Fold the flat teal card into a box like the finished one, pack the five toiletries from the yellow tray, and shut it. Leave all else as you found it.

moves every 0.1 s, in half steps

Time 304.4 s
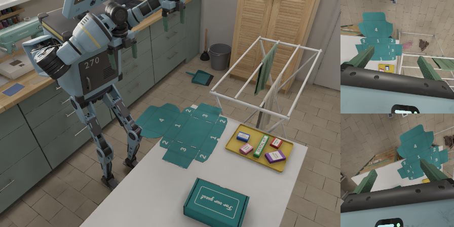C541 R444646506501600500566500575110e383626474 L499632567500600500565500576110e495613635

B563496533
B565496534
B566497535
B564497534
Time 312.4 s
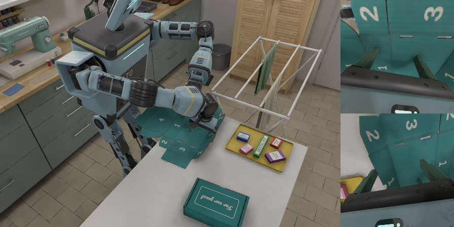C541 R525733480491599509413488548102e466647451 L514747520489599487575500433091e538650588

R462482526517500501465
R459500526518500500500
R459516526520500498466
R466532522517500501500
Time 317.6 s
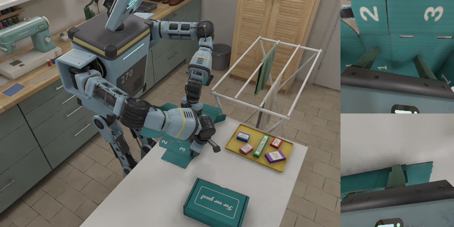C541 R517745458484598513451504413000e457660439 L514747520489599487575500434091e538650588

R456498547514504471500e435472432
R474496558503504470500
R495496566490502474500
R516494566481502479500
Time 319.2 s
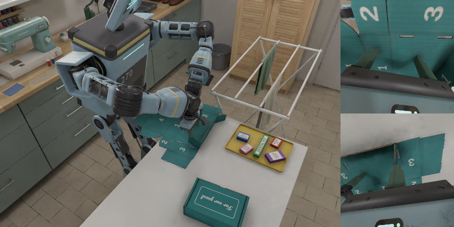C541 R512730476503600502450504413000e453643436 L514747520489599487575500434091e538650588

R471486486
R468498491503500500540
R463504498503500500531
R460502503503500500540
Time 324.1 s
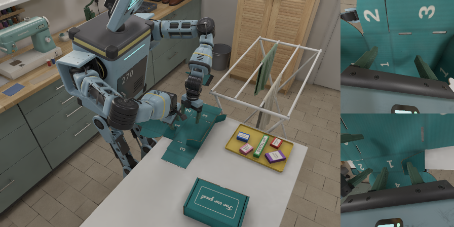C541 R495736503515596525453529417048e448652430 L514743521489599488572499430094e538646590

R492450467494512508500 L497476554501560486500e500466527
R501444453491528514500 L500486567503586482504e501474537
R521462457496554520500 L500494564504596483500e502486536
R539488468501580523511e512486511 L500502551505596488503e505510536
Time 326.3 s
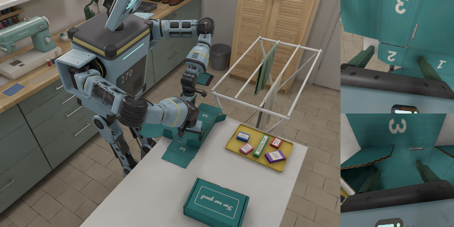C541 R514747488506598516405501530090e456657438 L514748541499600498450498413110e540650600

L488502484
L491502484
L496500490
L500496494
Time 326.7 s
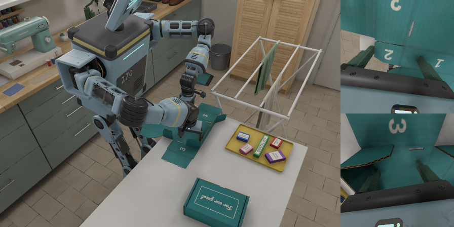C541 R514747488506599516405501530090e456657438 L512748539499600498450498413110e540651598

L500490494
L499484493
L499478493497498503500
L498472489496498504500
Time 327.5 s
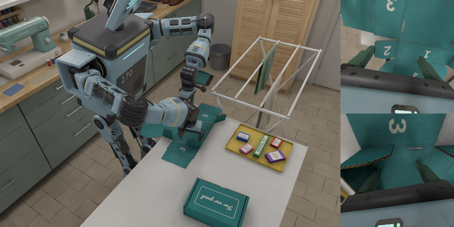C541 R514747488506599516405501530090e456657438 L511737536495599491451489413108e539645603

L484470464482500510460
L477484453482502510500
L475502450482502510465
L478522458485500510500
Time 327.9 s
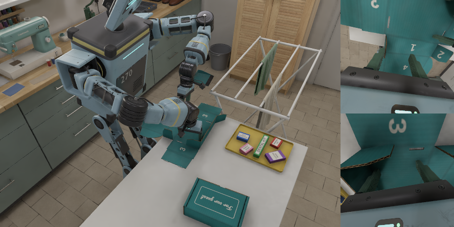C541 R514747488506598516405501530090e456657438 L507730529490598482451479415054e539644603

L484536466487500509482
L487544474488500508500
L490540474490498506500e500530484
L491540478
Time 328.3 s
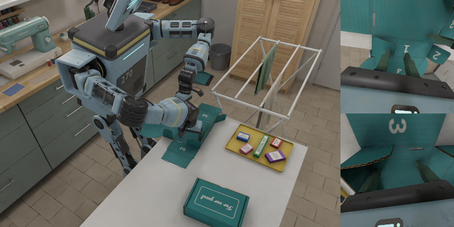C541 R514747488506599516405501530090e456657438 L503738523485596474453470417036e540651599

L494536484
L499528490499500501500
L500518494
hold
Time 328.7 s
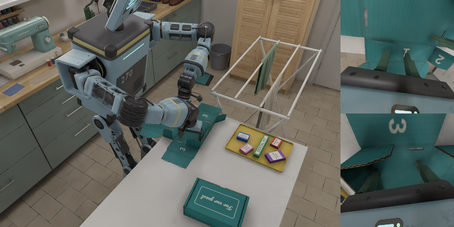C541 R514747488506599516405501530090e456657438 L502744521485595473453469417036e539656596

L503500500500500497500
L508478509498496483500
L514458519495492467500
L520458528493490456500
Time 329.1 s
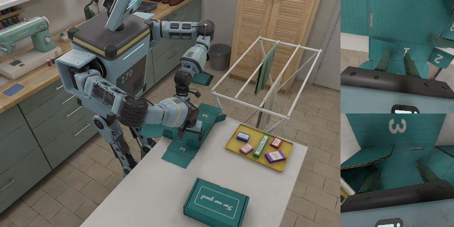C541 R514747488506599516405501530090e456657438 L503740522494596472452473416036e539652597

L521472532493488450500
L525484534491490444500e497504476
L529494536489490440497e497518463
L540504534488492438500e495538461
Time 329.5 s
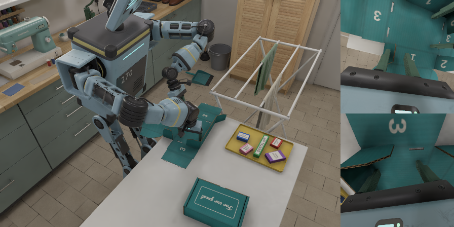C541 R514747488506599516405501530090e456657438 L508734530538586466451487414033e539652594

L549514528488494444493e494546466
L539514519491498460500e492524464
L524508509496498477485e492496461
L513504502499500490500e495488473
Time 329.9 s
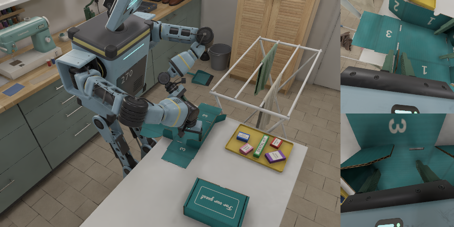C541 R514747488506599516405501530090e456657438 L515736535563568462451496413012e537657586

L507504499500500497500e498496489
Le500500497
L503502500500500500489
hold
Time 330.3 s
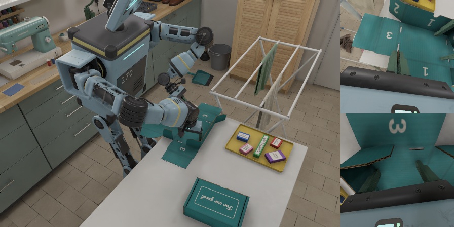C541 R514747488506599516405501530090e456657438 L515736534564566461451496413003e537656585

hold
hold
L508504501506500510500
L511504498513500521500
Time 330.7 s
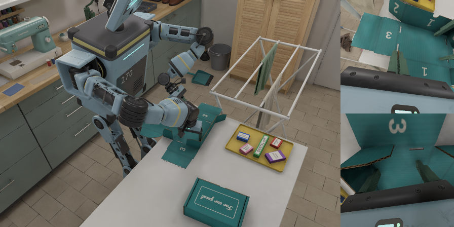C541 R514747488506598516405501530090e456657438 L515736534562568462451496413002e537655586

L514504498518500527500
L516504497521500532500e508474549
L517506495521500535500
L517508495522500537500
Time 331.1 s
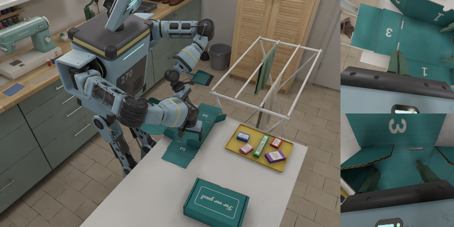C541 R514747488506598516405501530090e456657438 L518736533545585472452496412002e539649595

L517508495523500538500
L517510495525500540500
L517512495523500538500e497478500
L517512495522500537500e498490491
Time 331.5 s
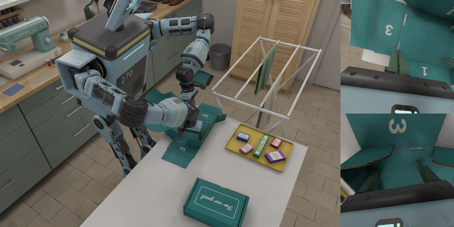C541 R514747488506598516405501531090e456657438 L521737531519597486452497412002e539643597

L517514495522500537500e499504490
L514514495523500538500
L514516495522500537500
L514516495522500537500
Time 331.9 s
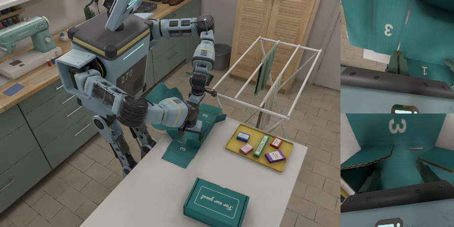C541 R514747488506598516405501531090e456657438 L524739530492600502453498412002e539646594

L512518495522500537500
L512520495522500537500
L510520496522500537500
L509522495522500537500
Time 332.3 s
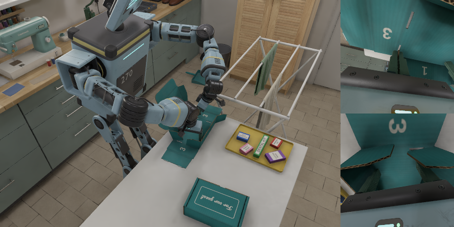C541 R514747488506598516405501531090e456657438 L526742529464592518454499411002e538657587

L507522496522500537500
R497524500501498501492 L506522498520500538500
R500500500 L503522497514500525500
R501472499 L500520500506500510500
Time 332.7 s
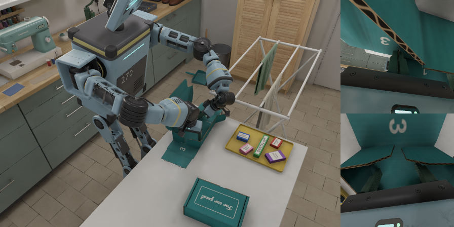C541 R514747488505598516405500530082e456657438 L527745528443576530454500411002e532669575

R505436493499494499500 L500520500
R503416482497488497503 L500522500
R494422457493470495500
R481440434491450492500 L499522501
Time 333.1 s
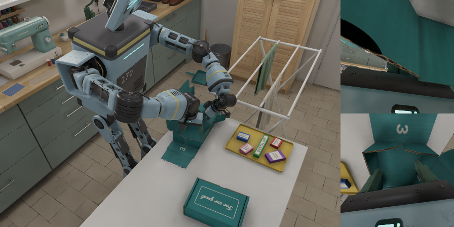C541 R514731483506599514402503519085e452648434 L527746528441574531454500411002e531670573

R468468419489436491500e446474457
R456496414491426492500e440490454
R450512416492418494500e440504457
R449522422490414495500e443510463
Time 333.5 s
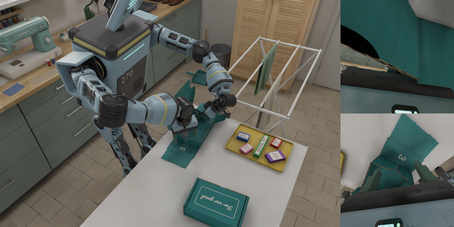C541 R505728466506599510406509466085e439645425 L527746528441574531454500411002e532670573

R455534441490408495500e459514475
R461552462490410498500
R473570481492430499500
R485574492494456500500
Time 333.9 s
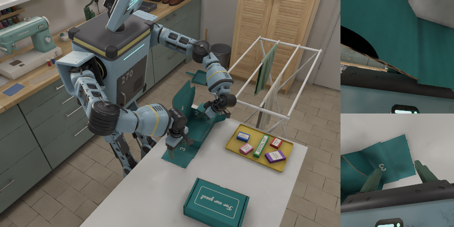C541 R496738456503600505443506418085e433650421 L527746528441574531454500411002e532670573

R492560497497480500500
R499538499
R500522500
R500514503
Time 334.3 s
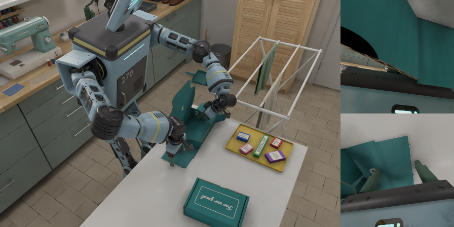C541 R495747456503600504451505413085e435655422 L527746528441574531454500411002e532670573

R501510501
hold
hold
R506506513
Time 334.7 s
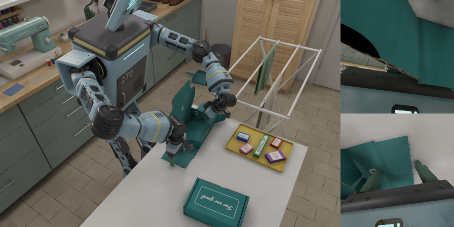C541 R496747456502600503451504413085e435655422 L527746528441575531454500411002e531670573

R511504522
R511502522
R506500513
R504496510
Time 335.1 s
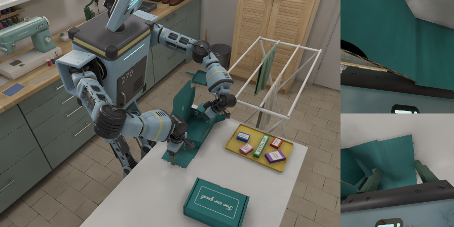C541 R497747458502600503450503413086e437655423 L527746528441574531453500412002e532670573

R504492510
R505486512
R505482512
R506476513
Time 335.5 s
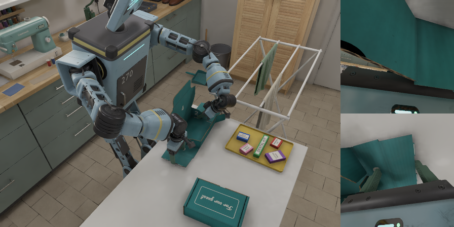C541 R497745458502600503451504413086e437654423 L527746529441574532453500412002e532670574

R507472517e504482504 L499516499
R513468523506500498500
R518466532510500496500
R519468539517500493500
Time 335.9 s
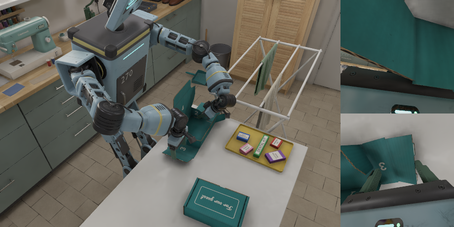C541 R498738460503600504451505413087e437650423 L527746529441575532453501412002e531670573

R524470545523500487500
R525474550529500485500
R527474551534500484500
R527468551536498489500
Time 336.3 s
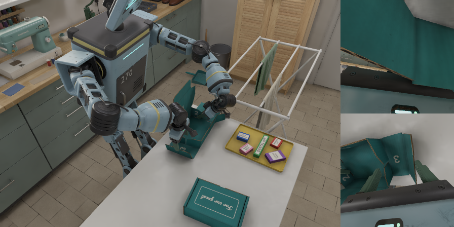C541 R503730468511597520452523415085e434650422 L527746529441575532453500412002e531670573

R527458548539496495500
R529452551538496498500
R531458553534494499500
R531472553527494497500
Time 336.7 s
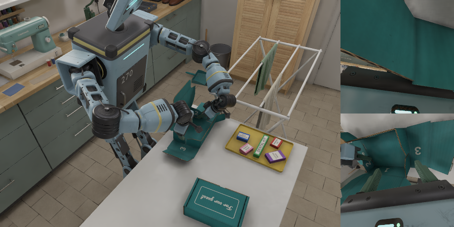C541 R508721479512589544456544422085e435654422 L527746529441574532453500412002e531670573

R527484546521496497500
R517500528514498498500
R505514506509500498500
R494524490506500498500
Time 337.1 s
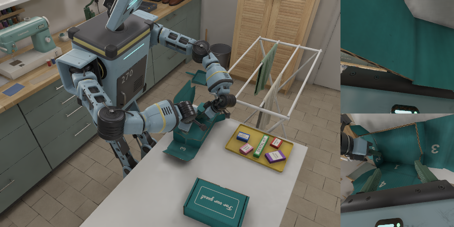C541 R512721485512583554458554427085e437658423 L527746529441574532453500412002e531670573

R487530477503500497500e479512489
R487532477503500497500
R491530481504500496500
R495520488
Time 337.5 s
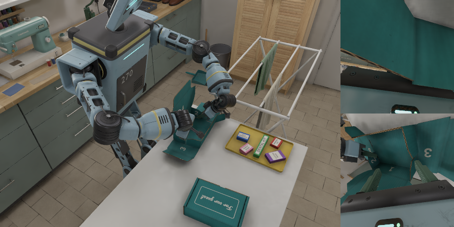C541 R510727481514581557460557428085e433662421 L527746529441574532453500412002e531670573

R492508485501502499505
R471494446498506494500
R445490407495508488500
R449504422497510484500
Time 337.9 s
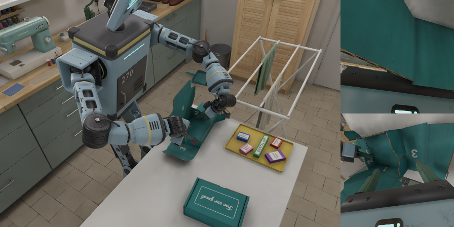C541 R505727473519581555459558429090e421661417 L527746529441574532453500412002e531670573

R470528463502510485500
R490546498506508486500
R499550514508504491500
R504542523507502493500
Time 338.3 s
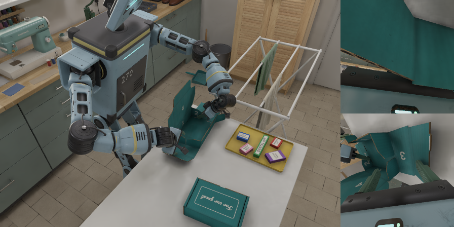C541 R499734467532577556462564433090e412666415 L527746529441575532453500412002e531670573

R509528522507500496500
R506516513504500499500
R502508506
hold
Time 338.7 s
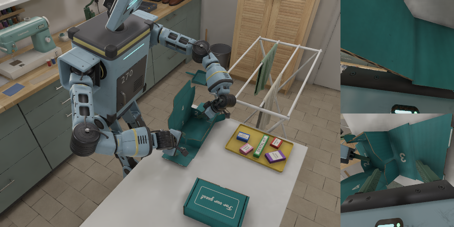C541 R500738470533575558463567435090e413669416 L527746529441575532453500412002e531670573

hold
R501478504 L499518499
R500456503500500500500e498472494 L499520499
R499464490490500506500 L499522499
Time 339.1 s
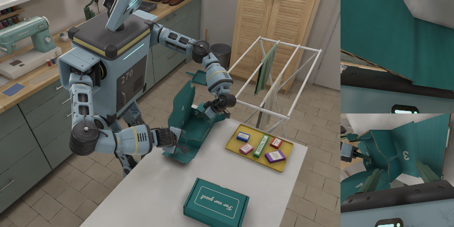C541 R500733470533575557463566435090e413666415 L527746529441574532453500412002e531670573

R494494478476500516495 L499524499
R492514467456498526500 L499526499
R491522454441498533500
R492526448437498534500
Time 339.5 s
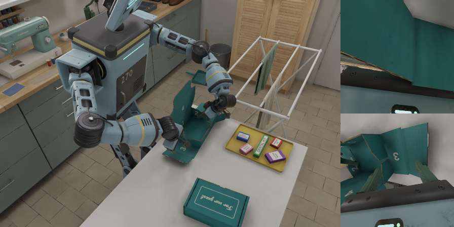C541 R498734464518593533455538419085e422657416 L527746529441574532453500412002e531671573

R490532453444498531500
R493542468462500520500
R498548483480500510500
R501546492
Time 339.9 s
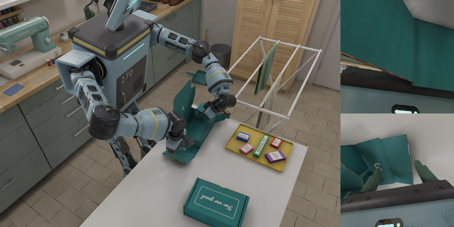C541 R496742457503600505451505413085e433655421 L527746529441574532453500412002e531671573

R503536497e511512506
R503524500
R503516500
hold
